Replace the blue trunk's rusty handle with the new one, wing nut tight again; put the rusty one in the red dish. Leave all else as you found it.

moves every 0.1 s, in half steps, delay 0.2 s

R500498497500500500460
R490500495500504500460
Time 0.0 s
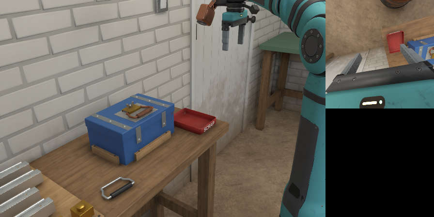C525 R563572533500600500436500424110

R475506489500508500460
R449516480500516500460
R421526471501526502468
R398534463501534501500
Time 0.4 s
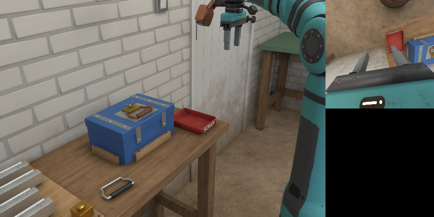C525 R561573532500600500434500425054

R383538458501538501500
R379542457500540500500
R376542459500540500500
R376542457500540500500
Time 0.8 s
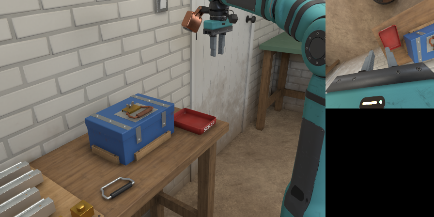C525 R544579527500600500421500439032

R376542457501540503500
R376542456501540503500
R376544458499542502500
R377544458499542502500
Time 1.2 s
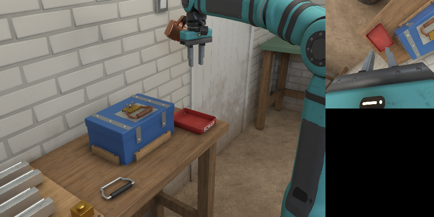C525 R523586520500600500409501459032

R377544458499542502500
R377542458499540502500
R376542458500540500500
R377544459500540500500
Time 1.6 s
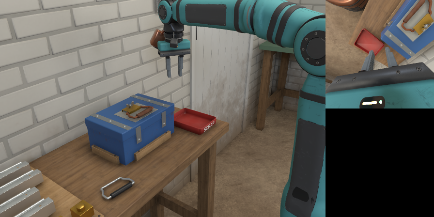C525 R503594513500600500402500482032

R377546459500540500500
R381544458500540502500
R385542461500538502500
R401538464500534502500
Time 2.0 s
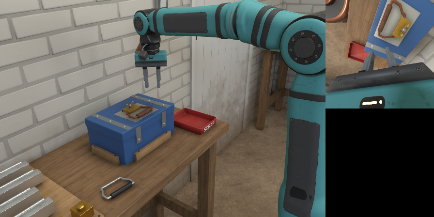C525 R482602507501600500400501505032

R417532471500528502500
R443526478500520502500
R464520488500512502500
R484514494
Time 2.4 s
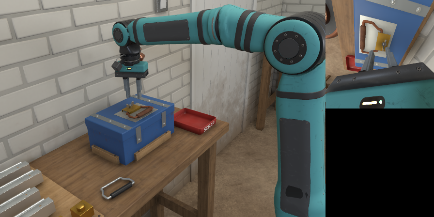C525 R466608501500600500403500524032

hold
hold
hold
hold
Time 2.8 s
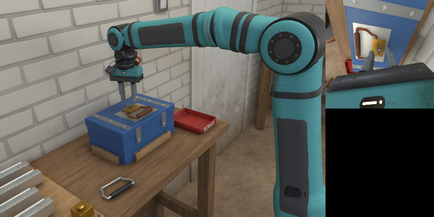C525 R462611500500600500404500528032

hold
hold
R501496498
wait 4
E491510
E467535
E436568
E409598
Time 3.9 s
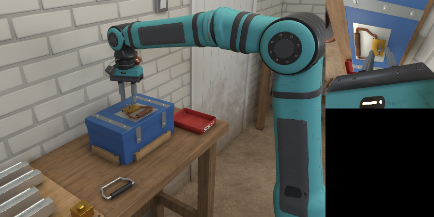C525 R462611500500600500404500528032

E398611
E406602
E432574
hold
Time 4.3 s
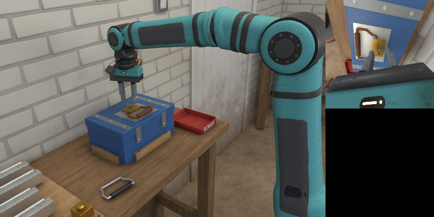C525 R462611500500600500404500528032

hold
hold
hold
hold
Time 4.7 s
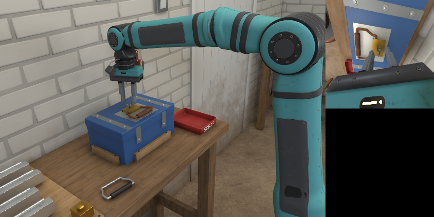C525 R462611500500600500404500528032

hold
R505506503
R507514504
R507524504
R504526501500502500500
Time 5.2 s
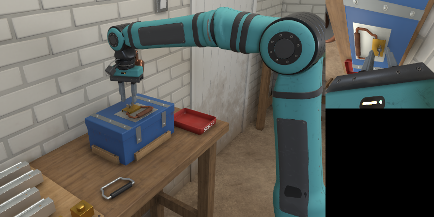C525 R463611500500600500404500528032

R502522499
R500516500
hold
hold
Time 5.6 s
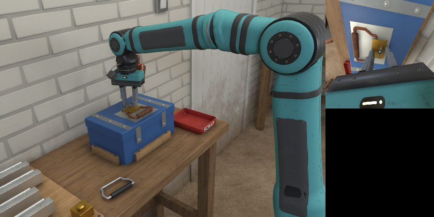C525 R463616501500600500404500529032

R501500498
R501498498500500500468
hold
hold
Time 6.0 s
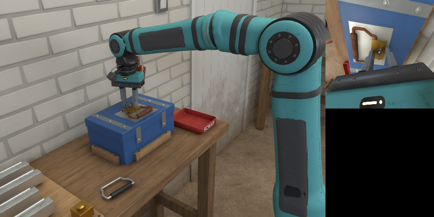C525 R463617501500600500404500529030

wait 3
R502498499500470500500
R502498499500442500500
R502498499500426500500
R502498500500432500529
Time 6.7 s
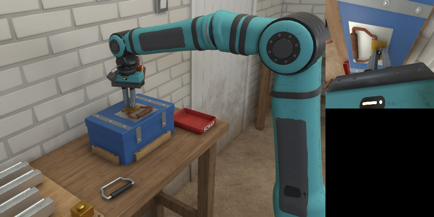C525 R463617501500600500404500527013

R502498498500454500500
hold
hold
R500498502
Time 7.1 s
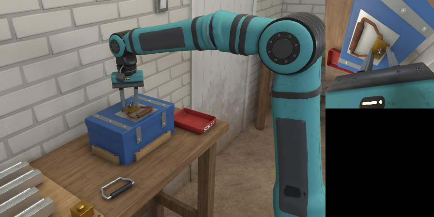C525 R463617501500600500401500488042

R492498513
R482498525
R473498530
R466496525
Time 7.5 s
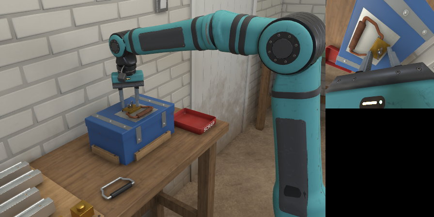C525 R463617501500600500401500485042

R462496512
R460496500
R462498486
R469498475
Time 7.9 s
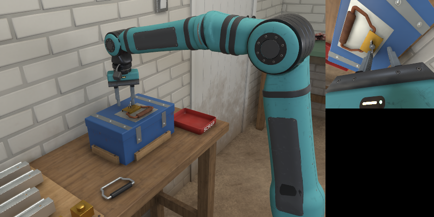C525 R458617506500600500401500485042

R481498463
R495496457
R505496452
R511496455
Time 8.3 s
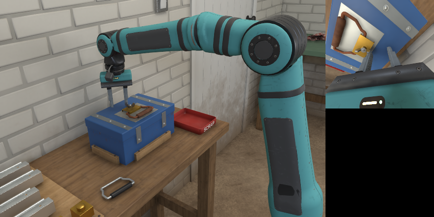C525 R452617503500600500401500485042

R520498461
R531498470
R541498486
R545496499
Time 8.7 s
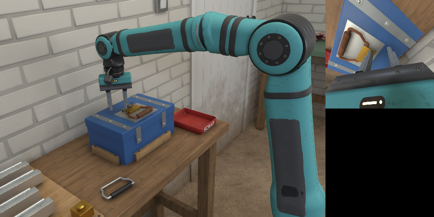C525 R453616496500600500401500485042

R540496514
R533498525
R520498538
R508498542
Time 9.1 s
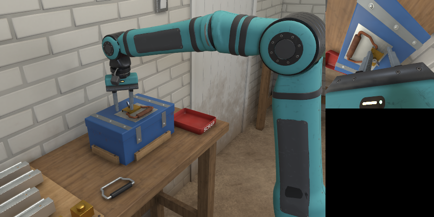C525 R459616494500600500401500485042

R497498544
R491498543
R480498537
R470496524
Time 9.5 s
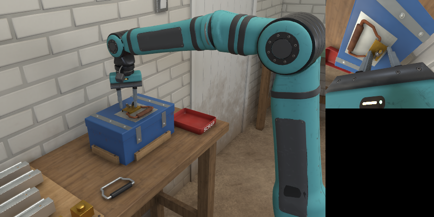C525 R461616501500600500401500485042

R462496508
R458498496
R464498482
R472498471
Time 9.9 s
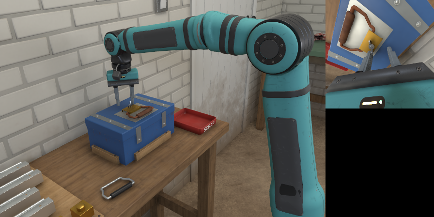C525 R457616506500600500401500485042

R486496461
R497496455
R507496453
R513496455
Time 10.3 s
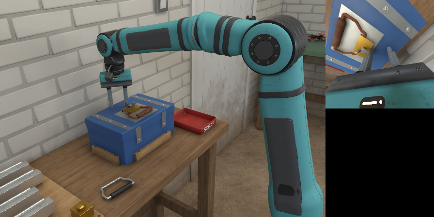C525 R452616502500600500401500485042

R524498463
R532498477
R542498490
R544498503
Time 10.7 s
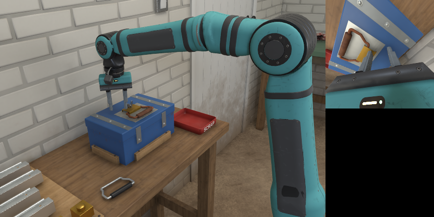C525 R453616495500600500401500485042

R540496516
R530498529
R516498539
R503498543
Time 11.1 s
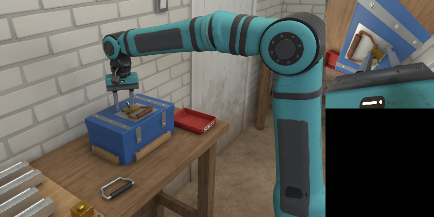C525 R460616495500600500401500485042

R493498543
R490498539
R490498527
hold
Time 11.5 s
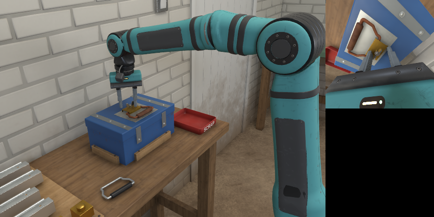C525 R461616501500600500401500485042

hold
hold
hold
hold
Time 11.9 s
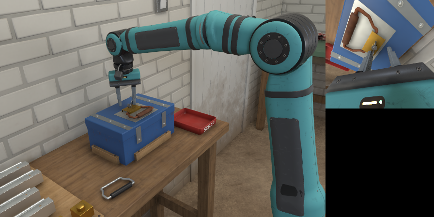C525 R460616505500600500401500485042

R490496502
R477496505
R464496500
R459498492
R467498479
R477498468
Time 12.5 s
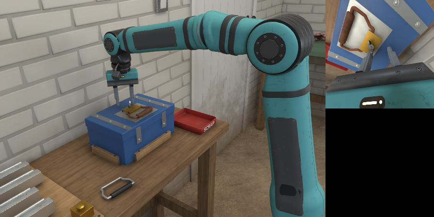C525 R457616506500600500401500485043

R490498458
R499496453
R509496453
R519496456
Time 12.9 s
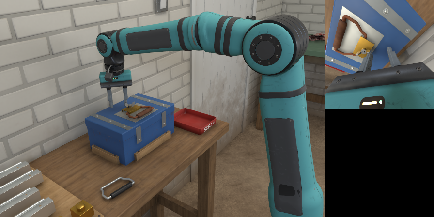C525 R452616501500600500401500485042

R529498468
R537498482
R543498497
R543496509
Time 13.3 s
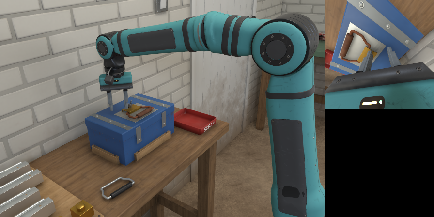C525 R454616494500600500401500485042

R535496522
R523498534
R510498542
R501498545
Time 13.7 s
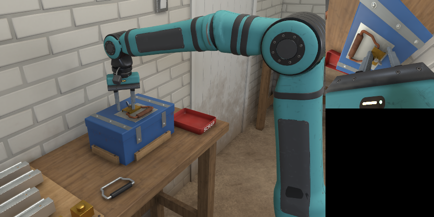C525 R461616495500600500401500485042

R491498543
R484498540
R472498526
R464498513
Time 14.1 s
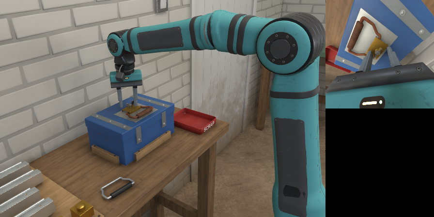C525 R461616502500600500401500485042

R458496498
R460498486
R470496471
R484498461
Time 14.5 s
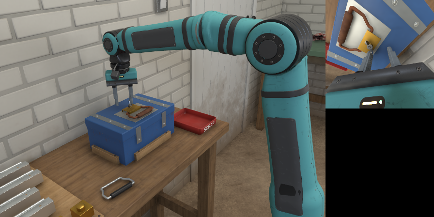C525 R456616505500600500401500485042

R495496455
R505496452
R515496456
R524498461
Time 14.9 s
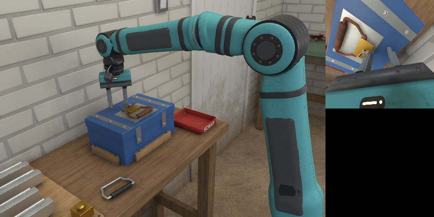C525 R452616500500600500401500485042

R534498475
R540498488
R544496505
R540496516
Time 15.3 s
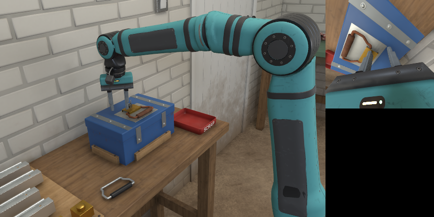C525 R455616494500600500401500485042

R530498529
R517498537
R503498543
R495498546
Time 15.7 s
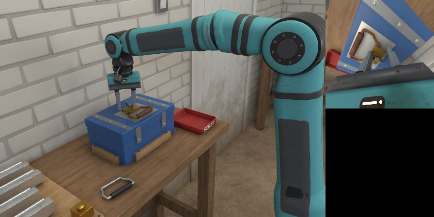C525 R461616496500600500401500485042

R486498540
R481498530
R500498498
R524496473
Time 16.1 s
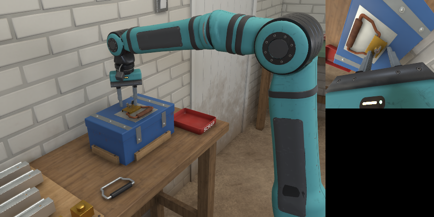C525 R461616503500600500401500485042

R533496467
hold
hold
R500500498500500500490
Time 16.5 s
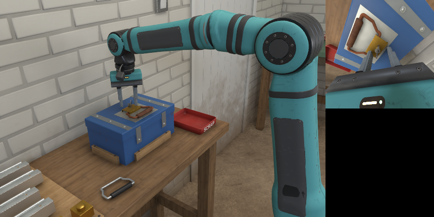C525 R462616501500600500401500485042

hold
hold
hold
R502498500500500500468
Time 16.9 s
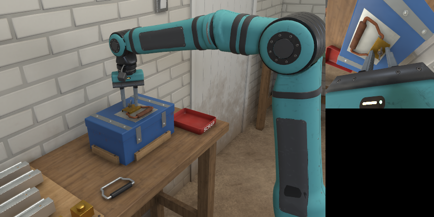C525 R463616501500600500401500485032

hold
hold
hold
hold
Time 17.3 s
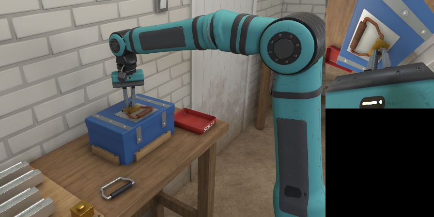C525 R463616501500600500401500485013

hold
R502496498
R502494498
R502490498
R502486500
R502486500
R502484500
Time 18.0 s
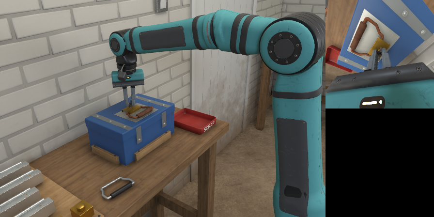C525 R463615500500600500401500485013

R502486498
hold
hold
hold
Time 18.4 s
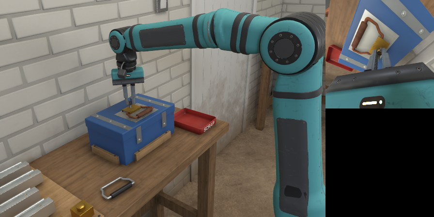C525 R463613501500600500401500485013

hold
R500492510500506500500
R499486522500516500500
R497492546500528500500
R498504564500536500500
R498518578500542500500
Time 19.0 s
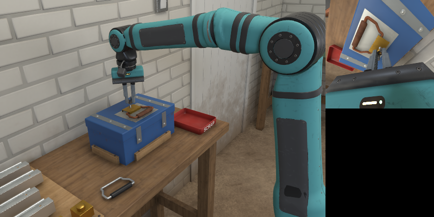C525 R463612502500600500401500488013

R498524580500544500500
R497526570500542500500
R498526557500534500500
R500524535502522500500
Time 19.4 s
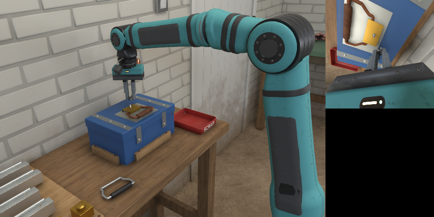C525 R462614513500600500401500510013

R501520516502512500500
hold
hold
hold
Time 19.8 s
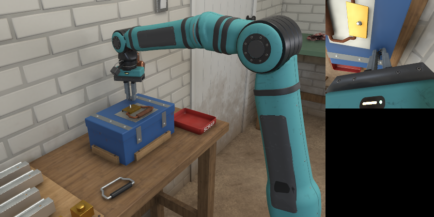C525 R462619521500600500403500526013

hold
R499498498500500500516
hold
hold
R502498499
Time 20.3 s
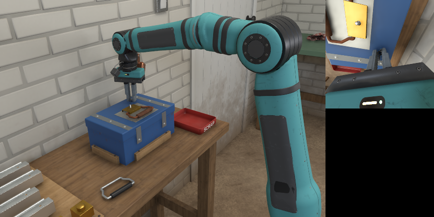C525 R462619521500600500404500526016

R502490499
R502476499
R502458491500508500500
R504442476500518500500
R507442450500528500500
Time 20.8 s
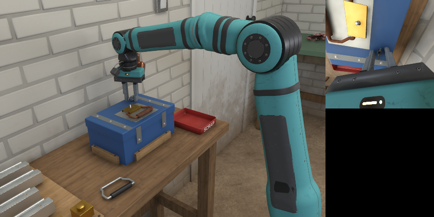C525 R462619521500600500404500526029

R510456424500536500500
R510482405500540500523
R509512403500540500500
R507532420500536500500
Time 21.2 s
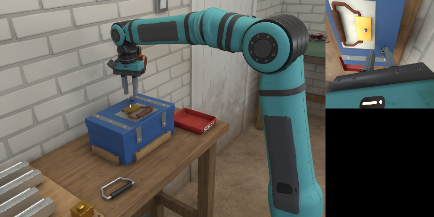C525 R463610515500600500408500539029

R506546446498530501500
R503546472498522501500
R501538487
R501524494
